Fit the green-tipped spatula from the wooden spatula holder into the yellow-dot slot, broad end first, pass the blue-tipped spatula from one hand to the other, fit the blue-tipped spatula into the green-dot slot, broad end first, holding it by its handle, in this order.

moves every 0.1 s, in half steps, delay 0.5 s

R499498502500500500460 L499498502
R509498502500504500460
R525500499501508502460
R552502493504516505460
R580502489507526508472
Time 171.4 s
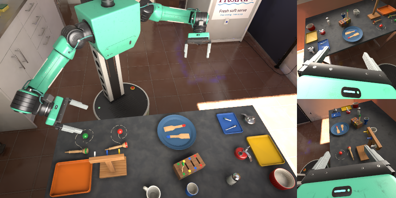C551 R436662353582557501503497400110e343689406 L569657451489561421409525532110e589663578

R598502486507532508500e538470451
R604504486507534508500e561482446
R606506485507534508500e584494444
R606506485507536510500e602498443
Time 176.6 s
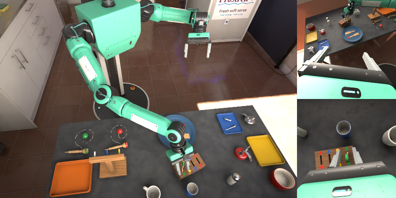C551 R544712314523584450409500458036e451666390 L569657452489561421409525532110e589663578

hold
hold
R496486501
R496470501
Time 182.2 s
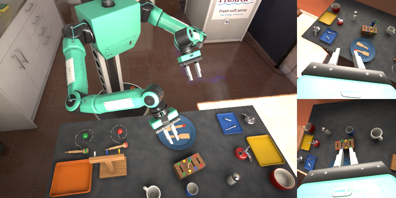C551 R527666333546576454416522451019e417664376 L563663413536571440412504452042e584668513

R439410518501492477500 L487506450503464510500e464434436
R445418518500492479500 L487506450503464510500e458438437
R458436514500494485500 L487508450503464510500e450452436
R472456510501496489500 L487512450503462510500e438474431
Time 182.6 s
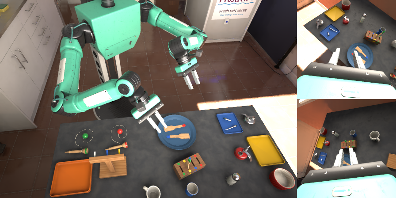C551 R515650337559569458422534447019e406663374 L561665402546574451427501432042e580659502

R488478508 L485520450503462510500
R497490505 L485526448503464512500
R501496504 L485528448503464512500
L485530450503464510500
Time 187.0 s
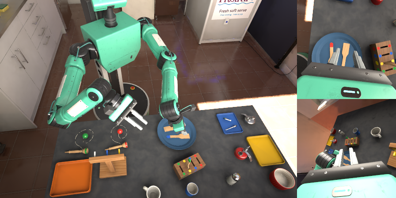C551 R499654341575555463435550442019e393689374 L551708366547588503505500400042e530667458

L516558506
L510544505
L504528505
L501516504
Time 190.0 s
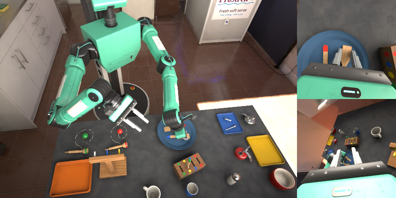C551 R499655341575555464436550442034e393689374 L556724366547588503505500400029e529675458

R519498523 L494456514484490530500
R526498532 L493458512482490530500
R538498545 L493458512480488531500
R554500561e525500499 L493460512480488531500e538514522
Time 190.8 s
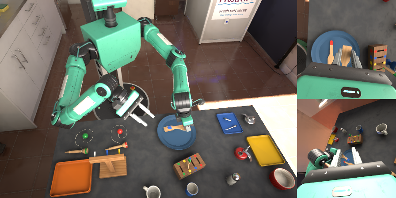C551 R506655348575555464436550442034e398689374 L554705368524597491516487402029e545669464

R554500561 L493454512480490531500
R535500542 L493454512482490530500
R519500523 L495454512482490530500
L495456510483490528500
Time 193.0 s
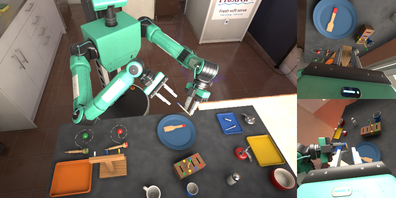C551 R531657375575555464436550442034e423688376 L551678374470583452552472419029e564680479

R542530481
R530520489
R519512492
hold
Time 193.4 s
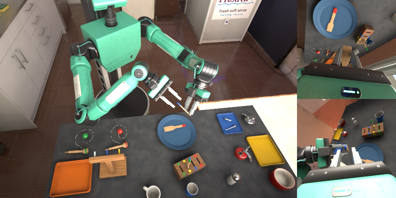C551 R537661373576554463436549441034e425689377 L551678374470583452552472419029e564680480

hold
hold
R499498502500500500466
hold
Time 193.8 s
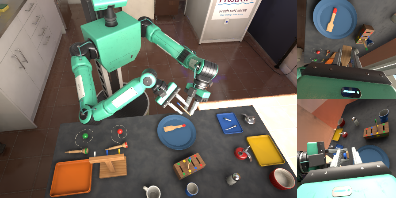C551 R545667369575554463436549441034e429692379 L551678374470583452552472419029e564680480

R501498502
hold
hold
hold
hold
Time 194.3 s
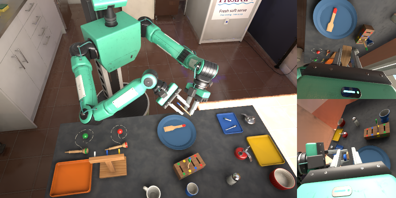C551 R546667369576554463436549441023e430692379 L551678374470583452552472419029e564680480

L499498502500500500523
hold
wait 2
L502492506
R499498502 L505482511
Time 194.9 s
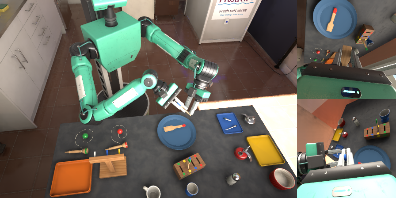C551 R546667369576554464436549441003e430692379 L551678374470583452552472419029e564680480

R496502495499502504500 L514472521
R492508479499504511500 L524464531
R488516460499506519500 L536472535
R485526442500508527500 L546492534e518504518
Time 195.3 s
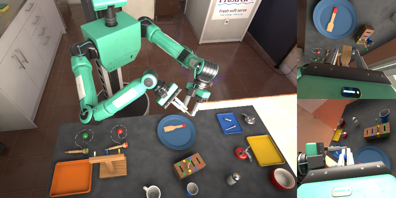C551 R546667369576554463436549441003e430692379 L551678374470583452552472419052e564680480

R481532428501510531500 L541508525
R478534425500512534500 L527510515
R475532424500514535500 L511504507
R475532424498514536500
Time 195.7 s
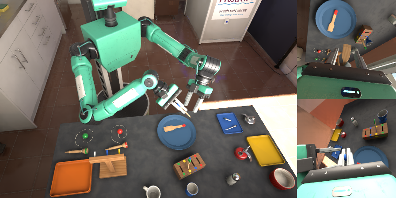C551 R545668367573557462434547442003e430691379 L554673377470583452552472419052e566678481

R477530423500512535500 L501500504
R480532425500512534500
R489532428498510528500
R500532431498508521500
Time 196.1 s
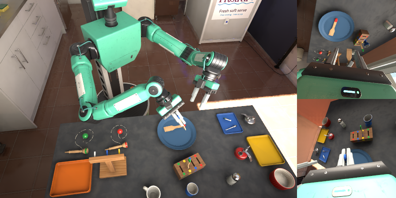C551 R542675352557571458421531447003e431684378 L562673382470583452552472419052e570679485

R514532435500504513500
R524534441
R529534450
R526530461
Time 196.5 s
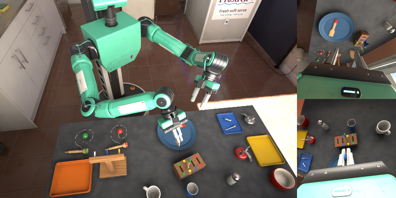C551 R537682336533582454412509454003e437676379 L562674382470583452552472419052e570679486

R520524475
R512514486
R505506496
R500500500
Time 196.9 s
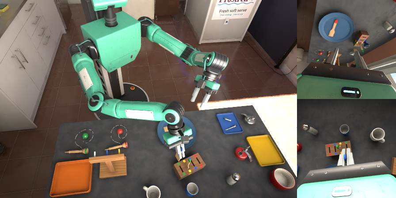C551 R540689321522585453409499458003e446671383 L562674382470583452552472419052e570679485

R499498502
hold
hold
hold
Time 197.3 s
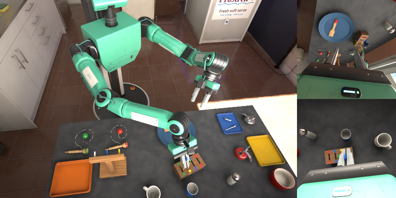C551 R544695314522585452409499458003e453670387 L562674382470583452552472419052e570679486

R497502503
R496506501
R496510501502502499500
R496510501
R497512503
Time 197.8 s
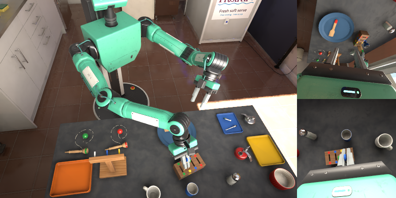C551 R544695314522585452409499458003e454670387 L562674382470583452552472419052e570679486

R497516503
R497526503
R497534503
R497536503
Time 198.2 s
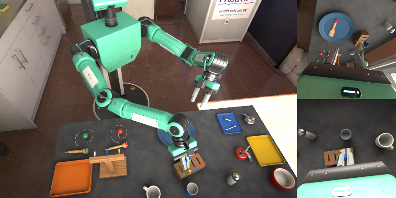C551 R544697314522585452409500458003e454670387 L562674382470583452552472419052e570679486

R499532502
R499522502
R499510502
R497504503
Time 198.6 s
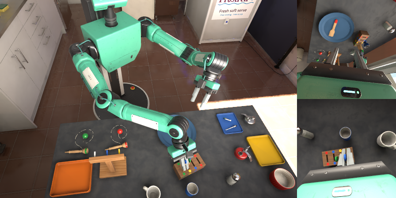C551 R544702314522585453409500458003e453673387 L562674382470583452552472419052e570679486

hold
L498498501
R499504502
R499504502500500500513
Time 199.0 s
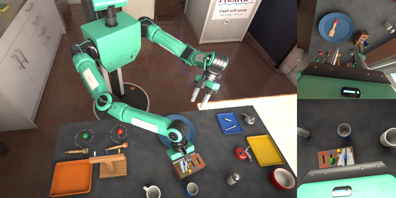C551 R544708314522585452409500458003e452676387 L562674382470583452552472419052e570679486

hold
hold
hold
R497494505
R495486510
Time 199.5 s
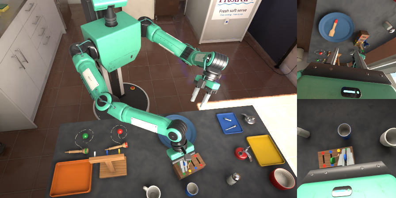C551 R544708314522585452409500458003e452677386 L562674382470583452552472419052e570679485

R492476515
R487456525
R482438532
R482428539e489486491
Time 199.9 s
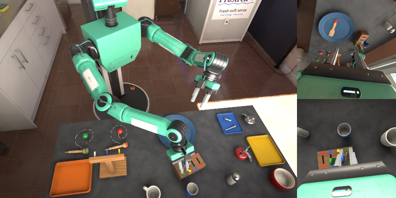C551 R544709314522585452409500458016e452677386 L562674382470583452552472419052e570679485

R480426539
R484428538
R484434532
R488450524
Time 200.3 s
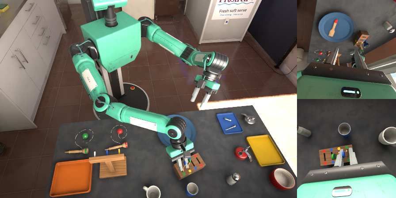C551 R543704317522585452409500458016e449677385 L562674382470583452552472419052e570679485

R492466515
hold
R499494502
hold
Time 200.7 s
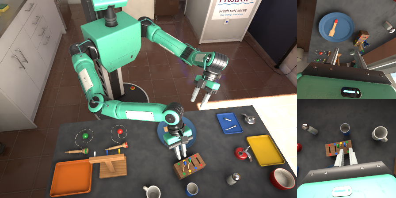C551 R539689324523585452409500458016e444673382 L562674382470583452552472419052e570679485

hold
hold
hold
hold
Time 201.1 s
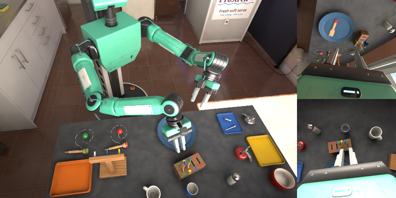C551 R538682327522585452409500458016e443670381 L562674382470583452552472419052e570679485

hold
hold
hold
hold
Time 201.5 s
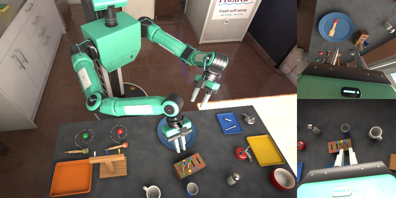C551 R538682327522585452409500458016e444670381 L562674382470583452552472419052e570679485

hold
hold
hold
hold
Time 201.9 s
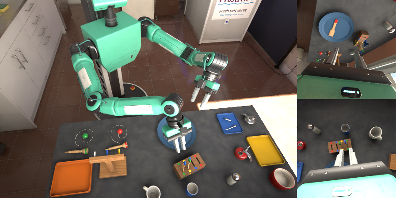C551 R538682327522585452409500458016e444670381 L562674382470583452552472419052e570679485

done
